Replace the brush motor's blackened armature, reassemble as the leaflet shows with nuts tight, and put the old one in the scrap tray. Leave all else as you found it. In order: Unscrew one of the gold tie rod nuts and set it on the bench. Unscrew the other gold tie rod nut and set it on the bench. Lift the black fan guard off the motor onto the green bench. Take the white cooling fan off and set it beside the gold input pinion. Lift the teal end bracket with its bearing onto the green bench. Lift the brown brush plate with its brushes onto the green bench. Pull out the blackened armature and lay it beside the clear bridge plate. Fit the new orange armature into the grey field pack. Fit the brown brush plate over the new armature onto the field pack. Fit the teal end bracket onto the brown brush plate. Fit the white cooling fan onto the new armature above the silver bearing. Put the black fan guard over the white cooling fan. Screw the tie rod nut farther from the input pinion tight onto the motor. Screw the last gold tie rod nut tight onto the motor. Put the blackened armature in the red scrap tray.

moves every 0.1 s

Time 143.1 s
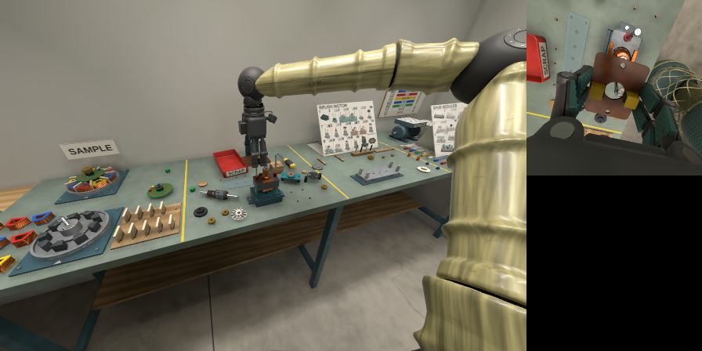C533 R494572389501600500533500406071e603503340 E485533

R498499503
R498499504
R498499505
hold
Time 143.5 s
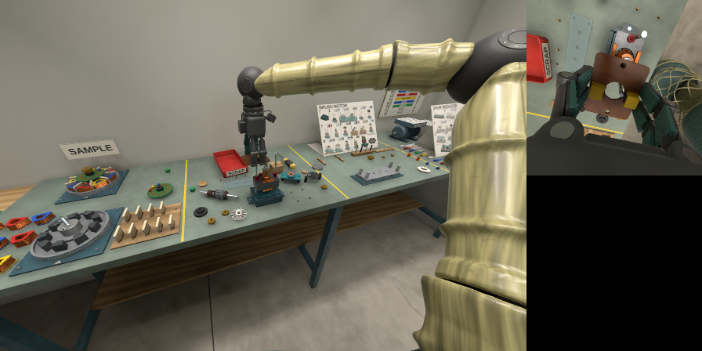C533 R493572390501600500533500406071e601503341 E485533

hold
R500500498500500500500
R501500495
R502499494
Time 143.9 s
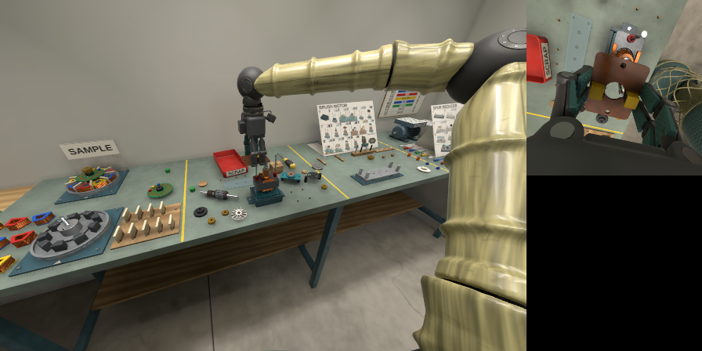C533 R493572390501600500533499406071e602503340 E485533

R502499494
R501499495
R500497497
R500494499
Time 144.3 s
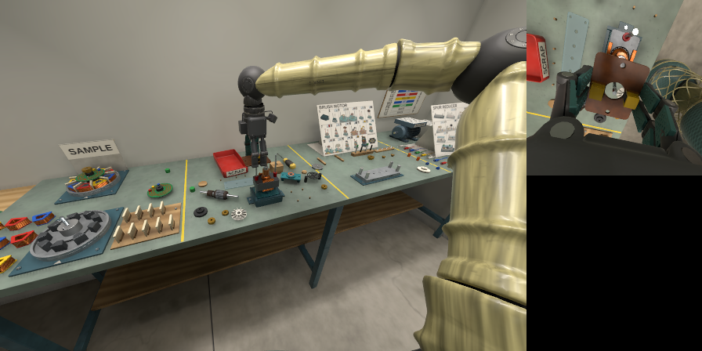C533 R494571388501600500533500406071e603503339 E485533

R500494500
R499494500
R499494500
R499494499
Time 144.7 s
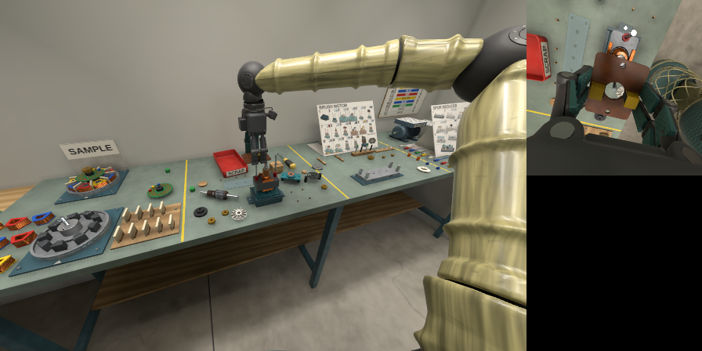C533 R494569388501600500533499406071e603502339 E485533

R501495500
R503497501
R505499502
R505499502
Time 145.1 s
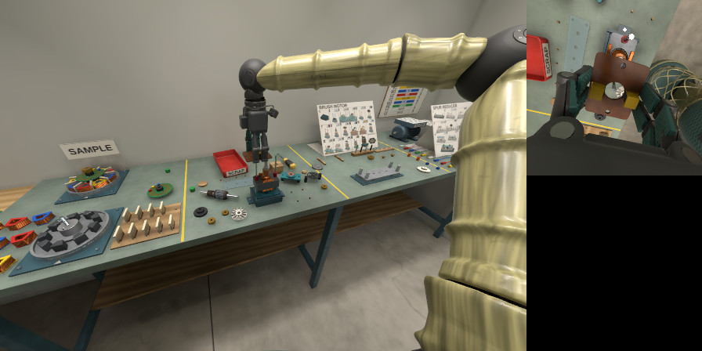C533 R495568388501600500533499406071e604502338 E485533

R505499501
R505499501
R505500501
R505500502
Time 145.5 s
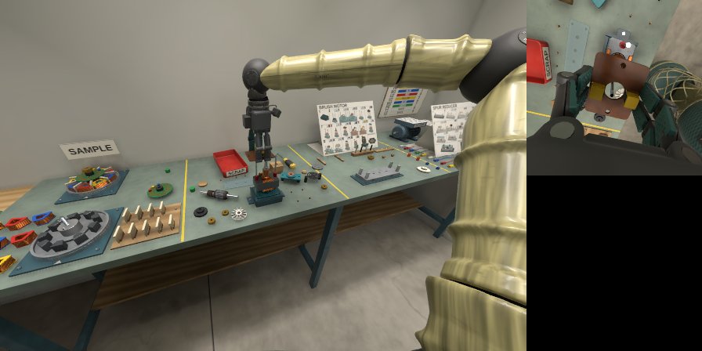C533 R498568389501600500533499406071e606503338 E485533

R505499502
R505499502
R505499501
R505500501
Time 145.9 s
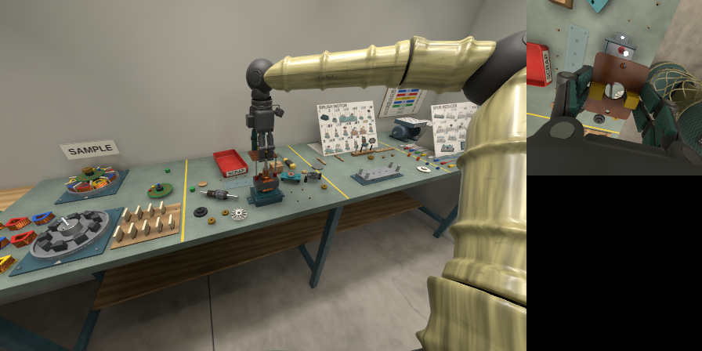C533 R500567390501600500533499406071e607504337 E485533

R505500501
R505499502
R505499502
R504499501
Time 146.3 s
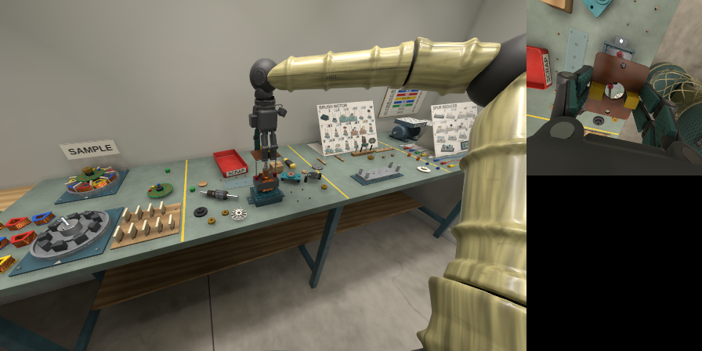C533 R502567391501600500533499406071e609504337 E485533

R502499501
hold
hold
hold
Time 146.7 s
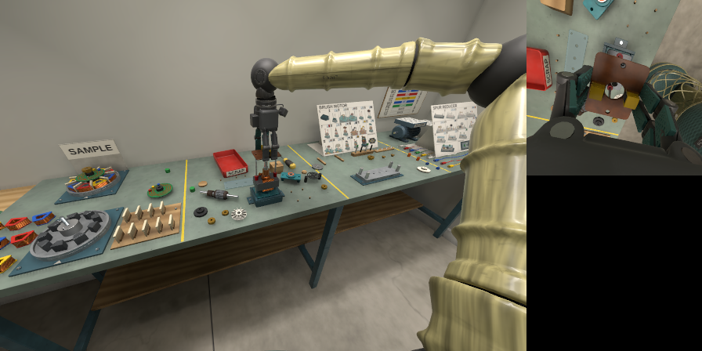C533 R503567391501600500533499406071e610504337 E485533

R500501499
R500502500
R499504500
R499505500
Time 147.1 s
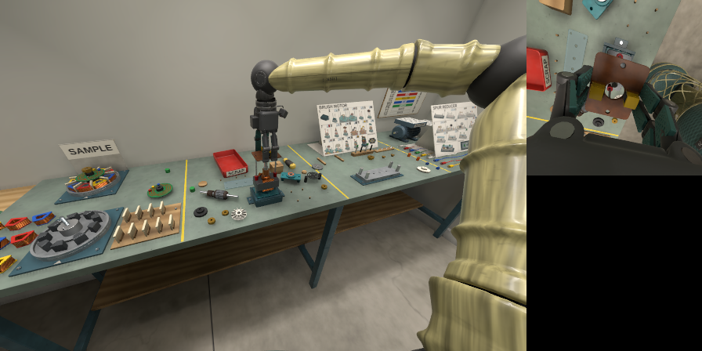C533 R503569391501600500533499406071e610505337 E485533

R499505500
R500505499
R500505499
R500506500
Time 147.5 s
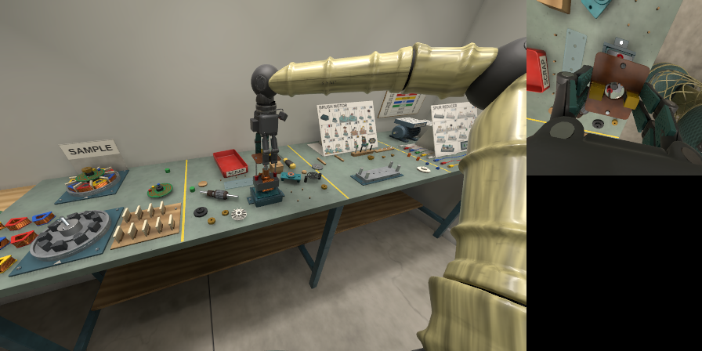C533 R503571391501600500533500406071e610506337 E485533

R499505500
R499505499
R500505499
R500505500
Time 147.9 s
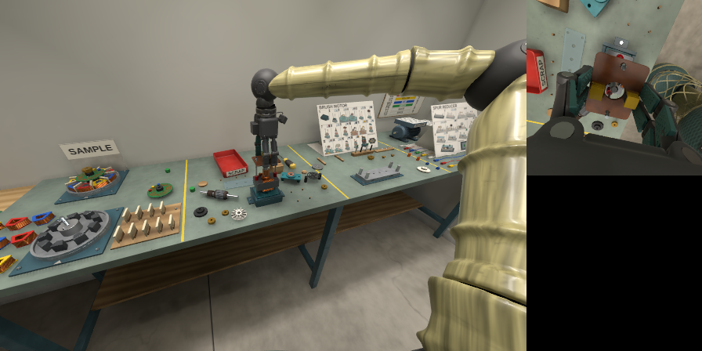C533 R503574391501600500533499406071e610506338 E485533

R499505500
R499505500
R500505500
R500505500
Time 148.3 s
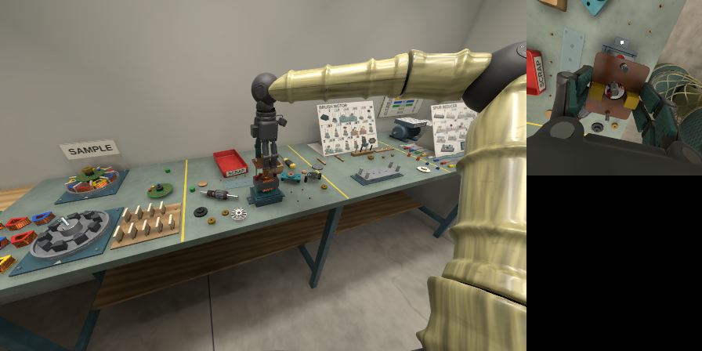C533 R503576391501600500533499406071e610507339 E485533

R500506500
R499505500
R499505500
R500505500
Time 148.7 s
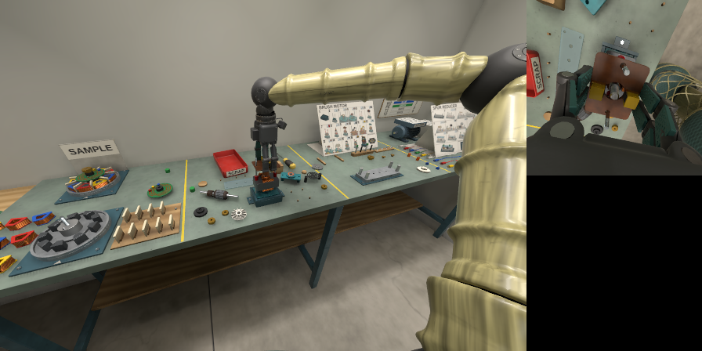C533 R503578391501600500533499406071e610508339 E485533

R500505500
R499505499
R499505500
R499505500
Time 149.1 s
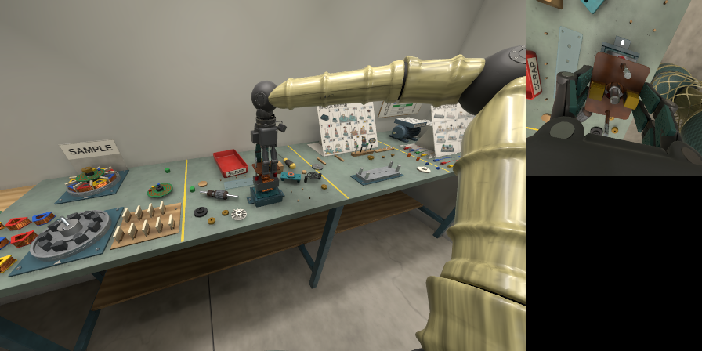C533 R503581391501600500533499406071e610509340 E485533

R500505500
R500506500
R499505500
R499505500
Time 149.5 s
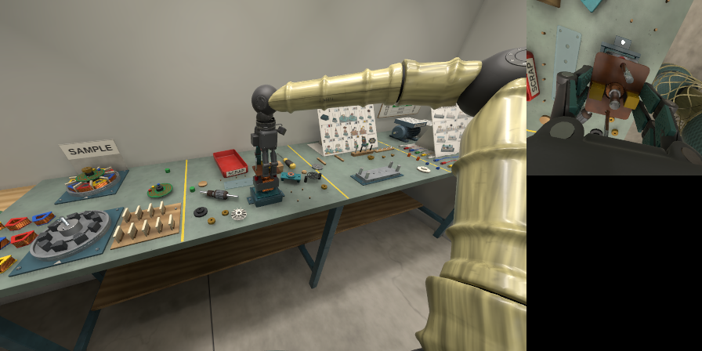C533 R503584391501600500533499406071e610509340 E485533

R499505500
R500505500
R500505500
R499505500
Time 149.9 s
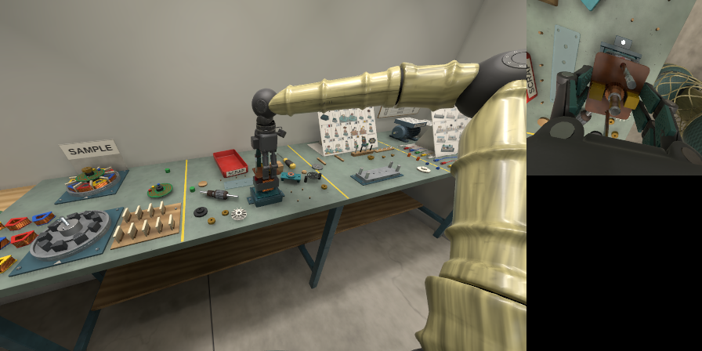C533 R503586391501600500533499406071e610510341 E485533

R499505500
R499505500
R499506500
R500506500
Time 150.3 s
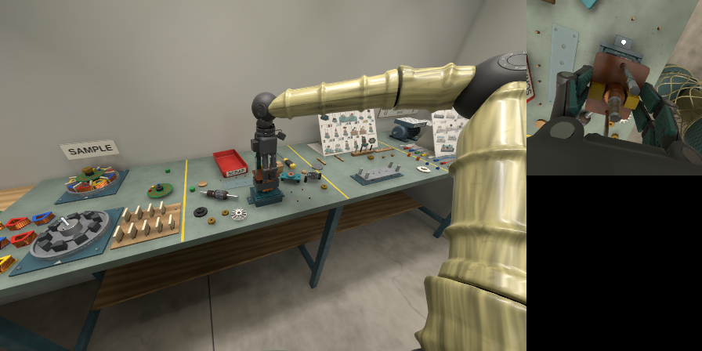C533 R503588391501600500533499406071e610511342 E485533

hold
R500501500
hold
hold
R500500500
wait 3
R499500500500500500516
